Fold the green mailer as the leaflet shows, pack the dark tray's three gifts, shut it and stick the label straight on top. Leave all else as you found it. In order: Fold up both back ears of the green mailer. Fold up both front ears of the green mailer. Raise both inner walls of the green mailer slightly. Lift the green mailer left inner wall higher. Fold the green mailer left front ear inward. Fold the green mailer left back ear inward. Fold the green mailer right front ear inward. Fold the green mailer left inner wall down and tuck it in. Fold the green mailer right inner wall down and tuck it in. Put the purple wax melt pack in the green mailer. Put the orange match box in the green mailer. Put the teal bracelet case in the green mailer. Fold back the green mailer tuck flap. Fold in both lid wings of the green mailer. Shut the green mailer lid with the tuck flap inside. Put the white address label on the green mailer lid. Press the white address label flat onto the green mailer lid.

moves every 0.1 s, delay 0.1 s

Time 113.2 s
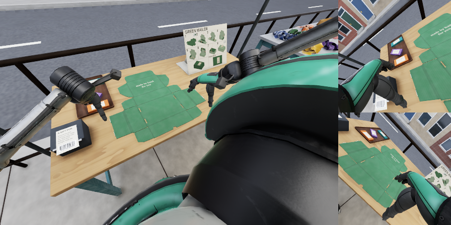C552 R538592342500600500434500575096t515488623i521606624m504606625r487607622l472604602e588479282 L434597325500600499567499425096t515512623i521394624m504394625r487393622l472396602e408568234 E458549

hold
B500497499
B501491496
B502482493
B503472489
B504463486
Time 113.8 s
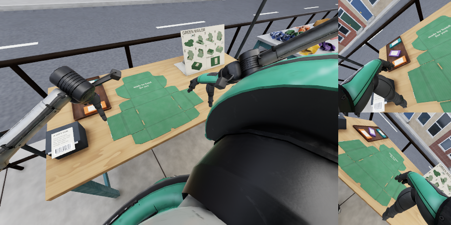C552 R538592342500600500434500575096t515488623i521606624m504606625r487607622l472604602e587479283 L434597325500600500567499425096t515512623i521394624m504394625r487393622l472396602e408568234 E458549

B505456482
B505450480
B505445478
B506442477
B506441476
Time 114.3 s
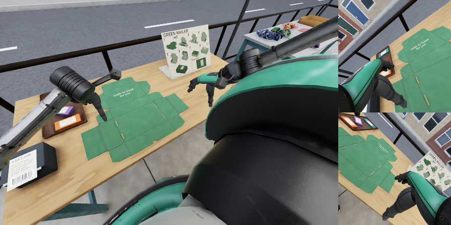C552 R538592342500600500434500575096t515488623i521606624m504606625r487607622l472604602e585479281 L434597325500600499567499425096t515512623i521394624m504394625r487393622l472396602e407568231 E458549

B506441476
B506442477
B506445479
B505450480
B504456482
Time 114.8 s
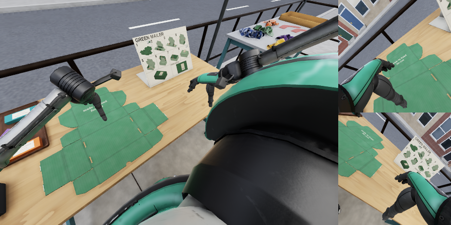C552 R538592342500600499434500575096t515488623i521606624m504606625r487607622l472604602e585479281 L434597325500600499567499425096t515512623i521394624m504394625r487393622l472396602e406568231 E458549

B504464485
B503472489
B502481493
B501490497
hold
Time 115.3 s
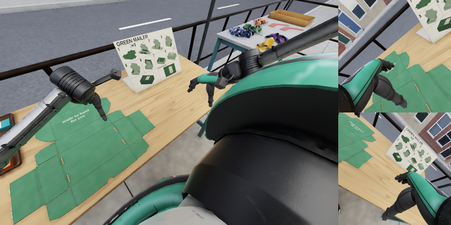C552 R538592342500600499434500575096t515488623i521606624m504606625r487607622l472604602e587479281 L433597324500600499567499425096t515512623i521394624m504394625r487393622l472396602e407568233 E458549

hold
hold
hold
hold
hold
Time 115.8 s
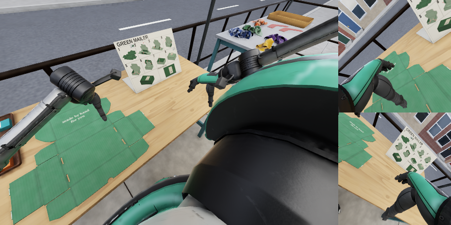C552 R538592342500600500434500575096t515488623i521606624m504606625r487607622l472604602e588479283 L434597325500600499567499425096t515512623i521394624m504394625r487393622l472396602e408568234 E458549

hold
hold
E504500
E523500
E554500
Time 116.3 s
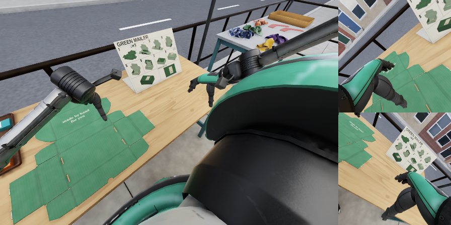C552 R539592342500600500434500575096t515488623i521606624m504606625r487607622l472604602e588479282 L434597325500600499566499425096t515512623i521394624m504394625r487393622l472396602e409568235 E459549

E588500
E613500
E622500
E613500
E586500
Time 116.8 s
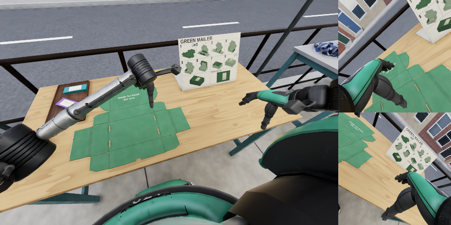C553 R586592311500600500477500597096t515488623i521606624m504606625r487607622l472604602e602479235 L486596344500600499524499403096t515512623i521394624m504394625r487393622l472396602e421568276 E486549

hold
hold
hold
hold
hold
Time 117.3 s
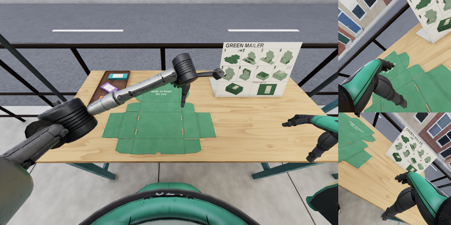C553 R603591288500600500500500600096t515488623i521606624m504606625r487607622l472604602e601479210 L513596344500600499500499400096t515512623i521394624m504394625r487393622l472396602e434568293 E500549

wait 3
Li499500500m500513500r500505501
Li496500500m500539491r500528499l501515506
Li495500500m501556468r501560478l505546502
Li495500500m502546454r502559452l507563478
Lm502523460r504535447l506547454
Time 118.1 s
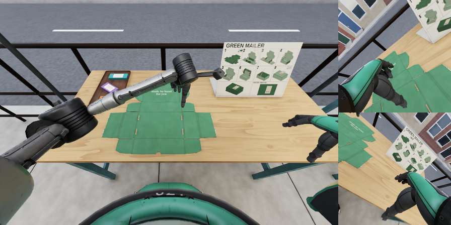C553 R603592288500600500500500600096t515488623i521606624m504606625r487607622l472604602e600479210 L513596344500600499500499400078t515512623i517395624m505444606r486440612l474428608e434568293 E500549

Lr502508466l504519457
Ll500500479
Lm500501498l500499493
Lm500500499r500500499
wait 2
Rm500497500
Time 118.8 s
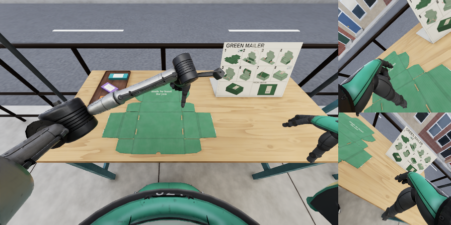C553 R603592288500600500500500600096t515488623i521606624m504606625r487607622l472604602e600479210 L513596344500600499500499400072t515512623i515395624m506456574r490460566l478461560e434568293 E500549

Ri498500500m500480498r500487501l500497502
Ri496500500m501453483r500460494l502476507
Ri495500500m502444459r502439468l506444494
Rm502460454r503449451l507439465
Ri498500500m501484467r502475453l504462454
Rm501497486r501495474l501490464
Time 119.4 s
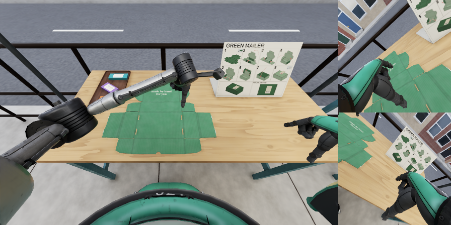C553 R603592288500600500500500600073t515488623i516605624m505546588r489545593l477549596e600479210 L513596344500600499500499400072t515512623i515395624m506456574r490460566l478461560e434568293 E500549

Rr500500490l500500488
Rl501500498
Rl501500498
Rl501500498
hold
Rl500501499
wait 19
R501500502500499499500
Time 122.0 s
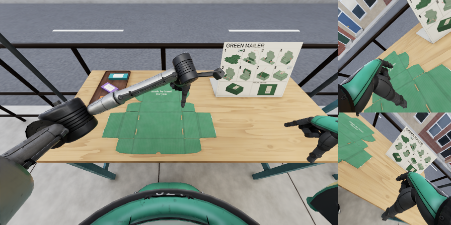C553 R603592288500600500500500600072t515488623i516605624m506543575r490540566l479539560e600479210 L513596344500600499500499400072t515512623i515395624m506456574r490460566l478461560e434568293 E500549

R502502506501498498500
R504503510501497496500
R506504514501496494500
R507505519501494493500e517515507
R508507523501493492500e521521507
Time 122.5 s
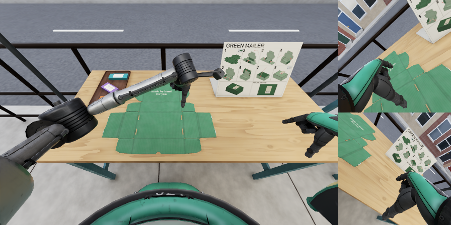C553 R605593293506600501495499600072t515488623i516605624m506543575r490540566l479539560e604481212 L513596344500600499500499400072t515512623i515395624m506456574r490460566l478461560e434568293 E500549

R508507527502492491500e523525508
R507508530502492490500e524529510
R505508533501491490500e525533512
R503509534500491490500e525538514
R501508536499491490500e524541516
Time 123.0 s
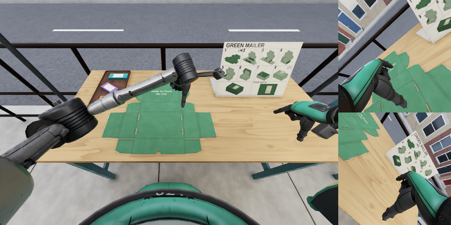C554 R609597308522598505480500598072t515488623i516605624m506543575r490540566l479539560e616494217 L513596344500600499500499400072t515512623i515395624m506456574r490460566l478461560e434568293 E500549

R498508536499490490500e521545519
R494509536497489491500e518547522
R490510534496488493500e514550524
R486510532494487495500e510552524
R481509529493486497500
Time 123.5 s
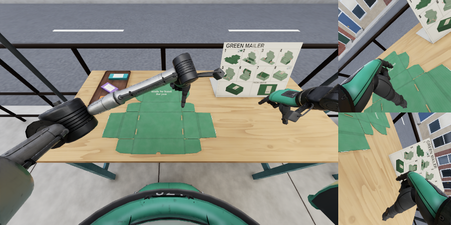C553 R607603326535594505462510592072t515488623i516605624m506543575r490540566l479539560e626518228 L513596344500600499500499400072t515512623i515395624m506456574r490460566l478461560e434568293 E500549

R476510525492485499500
R472510522492484501500
R468509518492482503500e490549527
R465508515492480505500e486547526
R463507511492478507500e483543525
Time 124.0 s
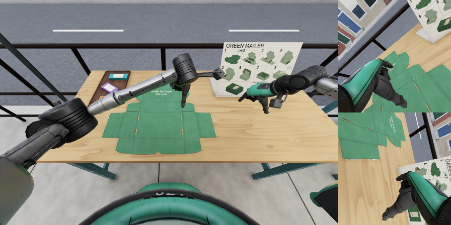C553 R593607338532595501437521575072t515488623i516605624m506543575r490540566l479539560e625545242 L513596344500600499500499400072t515512623i515395624m506456574r490460566l478461560e434568293 E500549

R462504509493478509500e480540524
R462503505494478510500e477538522
R462502503496478511500e476534520
R464501501497478512500e476529518
R466500500498480512500e477524516
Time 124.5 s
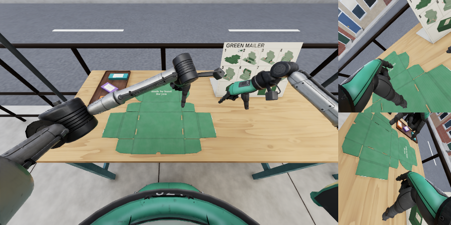C554 R573609341515599500410514542072t515488623i516605624m506543575r490540566l479539560e614565254 L513596344500600499500499400072t515512623i515395624m506456574r490460566l478461560e434568293 E500549

R470498499499482511500e478520514
R474498499500484510500e480517512
R478498498500487509500e483514510
R483498498500490507500e487510507
R488498499500493505500e491506505
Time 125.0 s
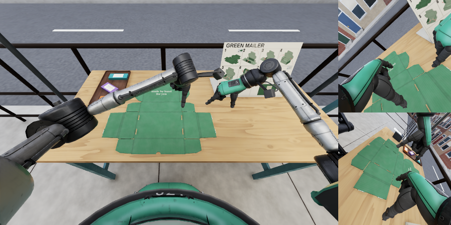C554 R558609341497600501401496514072t515488623i516605624m506543575r490540566l479539560e604576261 L513596344500600499500499400072t515512623i515395624m506456574r490460566l478461560e434568293 E500549

R494498500e495503503
R498500499500499501500
R500500499
hold
hold
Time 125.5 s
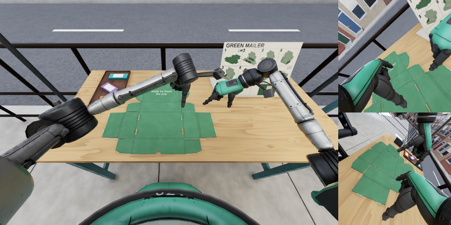C554 R555608341493600501401493509072t515488623i516605624m506543575r490540566l479539560e601578263 L513596344500600499500499400072t515512623i515395624m506456574r490460566l478461560e434568293 E500549

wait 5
R495504503t500503501i500498501 L487505502500508500500t500497501i500508502
R491508507t500508501i500492501 L474511504501515499500t500492502i500514502
R488509508t500511501i500489501 L465514505501519499500t500489501i500516497
R487508508t500512500i500488500 L466513505501519499500t500489501i500512494
R488509508t500510498i500487492 L467513505501519499500t500491498i500510486
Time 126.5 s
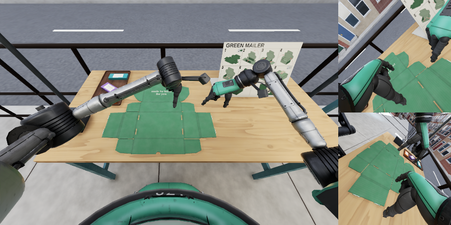C554 R553611343493600500401493509060t515495624i516597625m506543575r490540566l479539560e599578265 L505600345500600500483500401058t515505625i515409625m506456574r490460566l478461560e422569289 E500549

R489510508t500511492i500486485 L468514505501519499500t500491493i501509485
R490510507t500513483i500489484 L468514505500519499500t500489486i500503492
R489509507i500497493 L468514505500519499500t501489484i501502495
R489509508t499503492i500499496 L467513505501519499500t500490497i501506497m500500499r500500499l500500499e471489484
R488509508t499500500i500499499 L467514505501519499500t499502502i500502498m500501500r499500500
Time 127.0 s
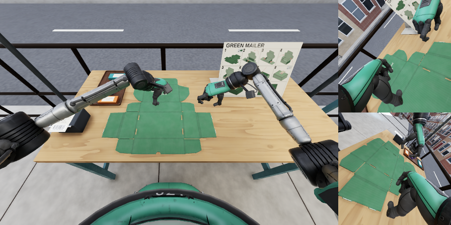C554 R547616347493600500401493509032t516515610i516578609m506543575r490540566l479539560e594580268 L488607348502600501450502413034t516487612i516420609m506456574r490460566l478461560e404567280 E500549

R489509508t500505501i501493497m500500498r500501498l500500498 L467514505501519499500t499500498m500501500r500500501
R489509508t501503499i500499500m500500499r500500499l500500499 L468514505501520500500t500495495i501504499m500500499r500500499l501500499
R490510507t501507497i500496499m500500498r500500498l500500498 L468513506501520500500t500500496i500499501m500499500r500499500l501500500
R489510507t501498498i500503500m500500501r500500501l501500501 L468513506501519499500t499500500i500501500
R490510508 L468514505501519499500t500502498i499496501m500500501r500500501l500500501
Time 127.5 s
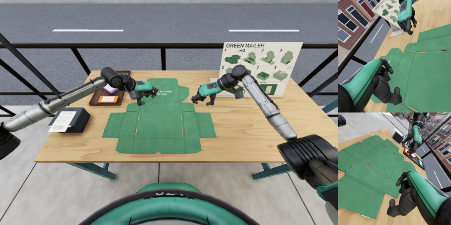C553 R541621351493600500401493509026t516519608i516575608m506544573r490540565l478539559e589581272 L472614351504600502424504436026t516482609i517426607m506457573r490460565l479461559e394563274 E500549

R489510508t500496500 L468514505501519499500
R490511507 L468514505501520499500
R491512506 L468514505501520500500
R493513505 L468515505500520500500
R495514503 L469517505500519500500
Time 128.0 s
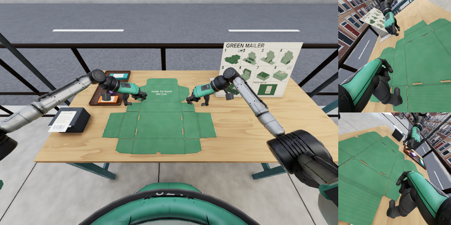C553 R536627355493600500401493509030t516516607i516577607m506543574r490540566l479539560e583581276 L455622354506600501406506465030t516484607i516422608m506456574r490460566l479461560e394564272 E500549

R498515502 L472526504501517500500
R499515500 L478533503501514500500
R500510500 L488525501501508500500
L496509501
L499500500
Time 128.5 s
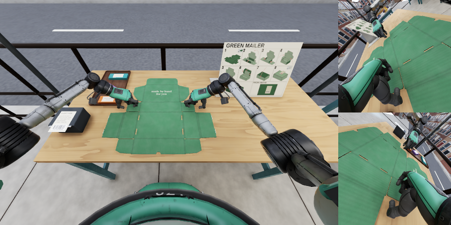C554 R534635356493600500401493509030t516516607i516577607m506543574r490540566l479539560e580582276 L442634355508600500401508491030t516484607i516422608m506456574r490460566l479461560e401568277 E500549

R500499499
hold
hold
R500502500 L499502500
R499506500 L499507500
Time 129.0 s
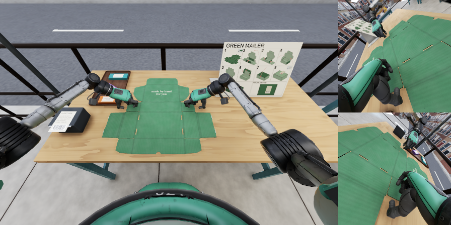C553 R534635356493600500401493509030t516516607i516577607m506543574r490540566l479539560e580582276 L442634355507600501401507491030t516484607i516422608m506456574r490460566l479461560e401568277 E500549

R498510500 L499510500
R497511500 L498511500
R498509500 L498509500
R499506499 L499506500
R500503499 L500503500
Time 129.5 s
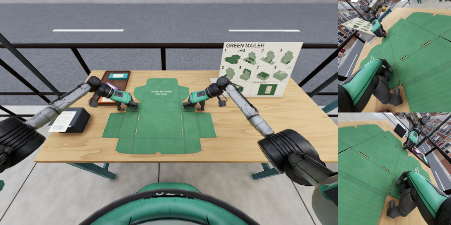C554 R533639356493600500401493509030t516516607i516577607m506543574r490540566l479539560e578583277 L441639355507600501401507491030t516484607i516422608m506456574r490460566l479461560e403569278 E500549

R500503499 L501502500
R500503500
hold
Lt501500500
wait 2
R496502499 L504502501
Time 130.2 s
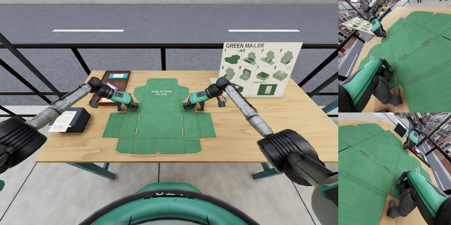C553 R533639356493600501401493509029t516516607i516577607m506543574r490540566l479539560e578583277 L441640356507600501401507491030t516484607i516422608m506456574r490460566l479461560e404570278 E500549

R493502499 L508502501
R491502499 L511502500
R491501499500500500500 L510502500
L507501500
R497500499 L505501500t500499500
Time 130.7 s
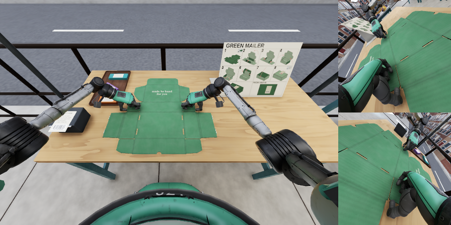C553 R531639356493600501401493509030t516516607i516577607m506543574r490540566l479539560e577583277 L444640356507600501401507491030t516484607i516422608m506456574r490460566l479461560e404570279 E500549

R502496499t501501499 L508497499
R507491499 L513492499
R509487500t501502499 L517487499
R509485499 L518484499t500497499
R507484499 L519484499t500497498
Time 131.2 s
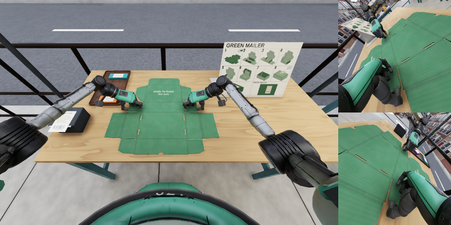C554 R533637355494600501401493509031t517515607i516577607m506543574r490540566l479539560e579583276 L448637356507600501401507491032t516486608i516422608m506456574r490460566l479461560e404570278 E500549

R505484499 L521484500
R503484500t499503498 L523484500t500496498
R502484499 L525485499
R501486499 L527487498t499496498
R501488500t499502499 L527489498499501499500
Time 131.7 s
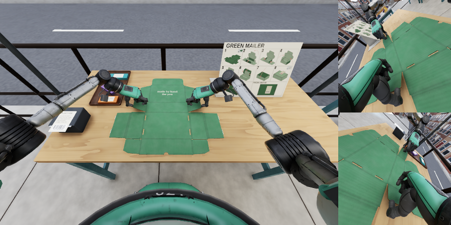C553 R537629355494600501401494509030t516516607i516577607m506543574r490540566l479539560e583581276 L457629356506600501401507491031t516485607i516422608m506456574r490460566l479461560e404568279 E500549

R504492500 L514492499
R509496500 L499498500
R516506500 L485507500
R520515500t500498500 L479516499t500502501e496500497
R517526499t500498501 L483526499t500503501
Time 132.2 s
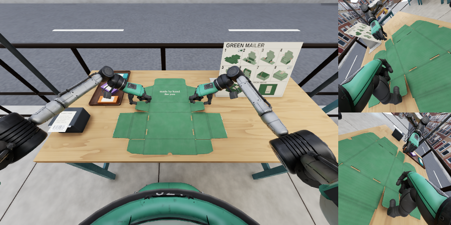C554 R541626355493600501401493509027t516518606i516577607m506543574r490540566l479539560e585580275 L460626355507600500401507491027t516481606i516422608m506456574r490460566l479461560e404568279 E500549

R509530500 L492531501
R497522500 L505522500
R487509501 L513508500
R482499501 L517498500
R482494500 L517495501
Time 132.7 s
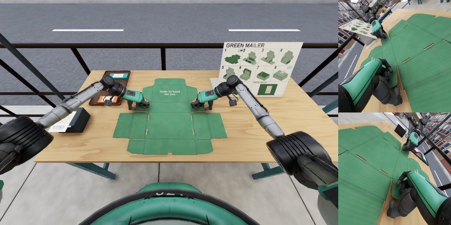C554 R543637355493600500401493509029t515516607i516577607m506543574r490540566l479539560e583582275 L458637355508600500401508491030t516484607i516422608m506456574r490460566l479461560e407571280 E500549

R485489500 L515490501
R488486500 L513485500
R488483500 L512483500
R486483500 L513483500
R483485500 L516485499
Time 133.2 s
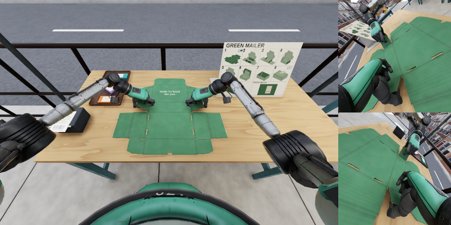C554 R535631355493600501401493509030t516516607i516577607m506543574r490540566l479539560e581582276 L466632356507600500401507491030t516484607i516422608m506456574r490460566l479461560e408570281 E500549

R483488500 L517488499t501500500
R489493500 L512493500
hold
R499500499t501500499
hold
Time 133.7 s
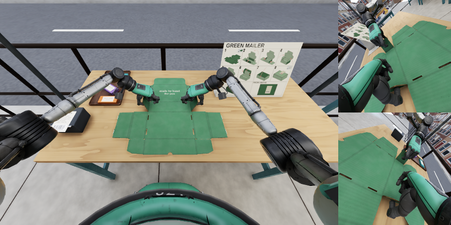C554 R529626355493600501401493509030t516516607i516577607m506543574r490540566l479539560e580582277 L472627356507600500401507491030t516484607i516422608m506456574r490460566l479461560e409569283 E500549

R498500499t500499500i500497500 L501499499t499500500i500502500
R492498500t499499501i500492501 L508498499i501508500
R485497500t499501500i500496500 L516497499i501510500
R482498500500500502500t500507499i500498499m500500499r500500499l500500499 L519498500501500498500t500494499i500503499m500500499r500500499l500500499
R483501499500500504500t501514496i501494496m500500497r500500497l500500497 L518500500501500496500t501488498i501505497m500500497r500500497l500500498e506501503
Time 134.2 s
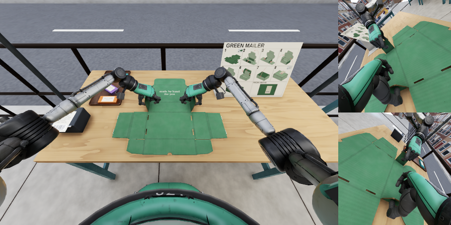C553 R526626355493600501401493509028t516515608i517572608m506543574r490540566l479539560e578582277 L475627356507600500401507491027t516485607i517429608m506456574r490460566l479461560e410569283 E500549

R484504499501500507500t502519495i502487494 L516503499500500494500t502481495i502510494l501500497
R486505499501500508500t502516496i502488495m500500497r500500497l501500497 L514505499501500492500t502483496i502511495m500500497r500500497l501499497
R488508499501500509500t502512497i502489497m500500497r500500497l501501498 L512509499501500490500i501510497m500500497r500500497
R490509500501500510500i500495501m500500497r500500497l501501498 L510510500501500490500t501494499i500504501m500500497r500500497l501500498
R491511500501500510500t501502501i500499503m500500497r500500497l500500498 L509510500501500490500t501499501i500501503m500500497r500500497l500500498
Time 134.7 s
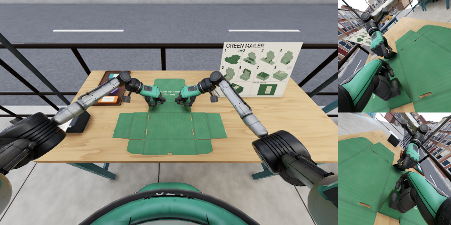C553 R518628355481598502402481509001t518535603i519559602m507544570r490540562l479539556e575584277 L483629356519598502402519491002t517465603i519440602m506456570r490460562l479460556e413572283 E500549

R491511500501500509500t500499502m500500497r500500497l500500498 L509510500501500491500t499509502i498492505m500500502r500500502l500500502
R492511499501500508500t500497503i500501502m500500497l500500498 L508511500501500492500t499512504r500500504l500500503
R494510499501500506500t500494503i499503501r500501498l500501498 L507510499501500494500t499512504
R496507499500500503500t500495502i500501501m500501498 L503507499m500500504l500500502
Rt500492504i499506502m500500509r500500507l500499506 Lr500500502l500500502
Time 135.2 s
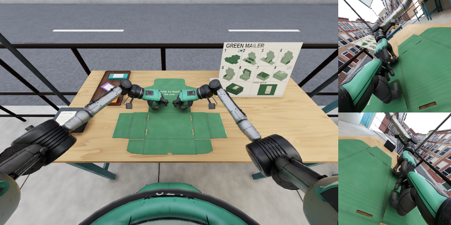C553 R513634355467594503406466508001t518535605i519560606m507544566r490540558l479540553e571587275 L488634355534594503406534492013t517473606i517435607m506456571r490460564l479461558e418577281 E500549

Rt499492503
Rt499492503m500499507 Lt501500500
Rt499495500m500500502 Lt500499500
Rr500500501l500500501
Rt500499499 Lt500498499
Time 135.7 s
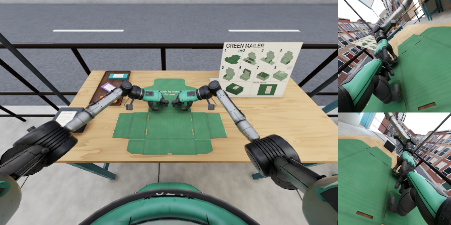C553 R512634355466594503406466508014t517526608i518565608m507543574r490540565l479539559e570587275 L488634355534594503406534492015t517476607i517434607m506457574r490460566l479461559e418578281 E500549

R500499500 Lt500498499
R499499501t501501500 Lt500498499
Rt501501499 Lt500498500
Rt500502499 Lt500498500
hold
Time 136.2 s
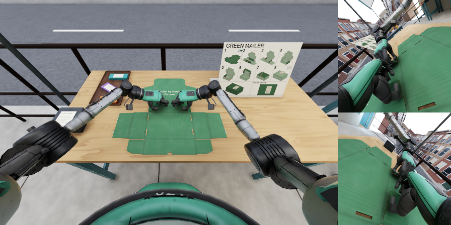C553 R512634355466594503406466508014t518526607i518565608m507543574r490540566l478539559e570587275 L488634355534594503406534492013t517473606i517434607m506457574r490460566l479461559e418578281 E500549

Rt500502500
R500499499t500500501i500502500 L500499500t500501500i500498500
R504482494500500498500t499493501i499508500 L497482495500500502500t499507501i499493500
R510460487500500494500t498487502i498512500 L491459487499500506500t498512502i498489500
R520453476500500492500t497487501 L480453475499500508500t498514502
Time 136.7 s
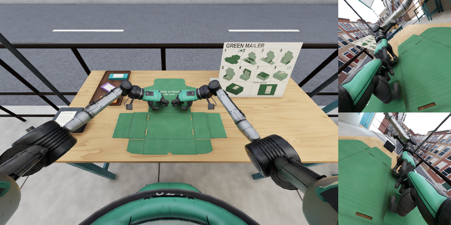C554 R513632354467594503406467508015t517526606i517568608m507543574r490540566l478539559e571587274 L488632355533594503406533492014t517473606i517432608m506457574r490460566l479461559e416577280 E500549

R530464465499500491500t499494500i499505499 L470464465499500509500t499507500
R538482458498500491500t500500499 L462482458499500509500t500502499i500498500
R541495455498500492500 L459495455498500508500e455481467
R539506452498499493500 L460507452498500507500t500499499
R535513449499499494500 L465513449498501506500
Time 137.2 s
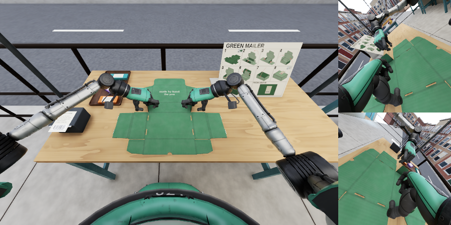C553 R529617337482598503402482509030t515516607i516578607m507543574r490540566l478539559e591588261 L472617337518598502402518491030t516485607i516422608m506457574r490460566l479461559e393568269 E500549

R530518446499500495500 L471518446499501505500
R525521444499500495500 L476520444499500505500
R519529450498499496500 L481528450499500504500
R515538459499499497500 L485538460499500503500
R509535475499500498500 L490536475
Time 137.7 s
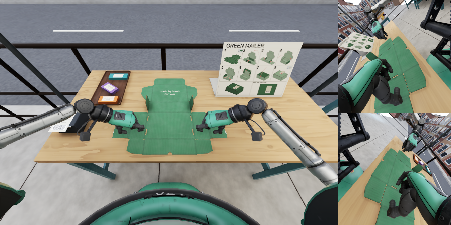C553 R544627310492600502401491509029t516516607i516578607m507543574r490540566l478539559e606584236 L457627311509600502401509491030t516484607i516422608m506457574r490460566l479461559e378558249 E500549

R504525490 L496525490
R501515499 L499515499
R500512501 L500512501
R500507500 L500507500
R500503500 L500503500
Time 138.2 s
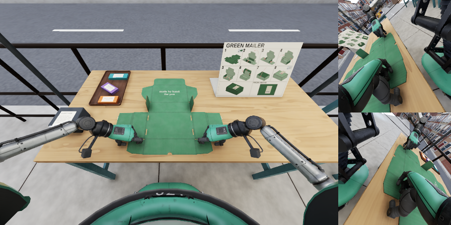C554 R546639303493600501401493509029t516516607i516578607m507543574r490540566l478539559e607584228 L454640304507600501401507491030t516484607i516422608m506457574r490460566l479461559e378560246 E500549

hold
Rt501499500 Lt501501500
hold
R497502500 L503502500
R493501500t501499500 L507502500
R490501500 L510501500
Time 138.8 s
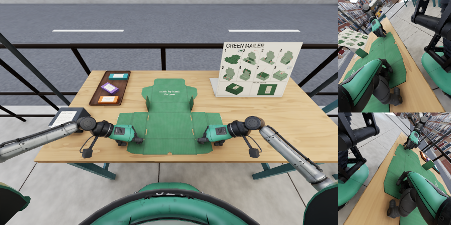C553 R546639304494600501401494509029t515516607i516578607m507543574r490540566l478539559e606584229 L454640304507600501401507491029t516484607i516422608m506457574r490460566l479461559e378560246 E500549

R490501500 L511501500
R492501500 L508501500
Rt501500500 Lt501500500
R496498500 L504498499
R497493500 L504493499
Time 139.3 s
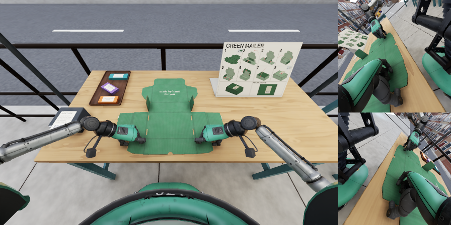C553 R543639304494600501401494509032t516514607i516578607m507543574r490540566l478539559e605585230 L457640304506600501401506491032t516486607i516422608m506457574r490460566l479461559e379562247 E500549

R496488500t501503499 L504488500t501498499
R496485499t500504499 L505485500t500497499
R494484499t499504498 L506484499t499496499
R493484499t499504498 L508484499t499495498
R491484500t499505498 L509484500
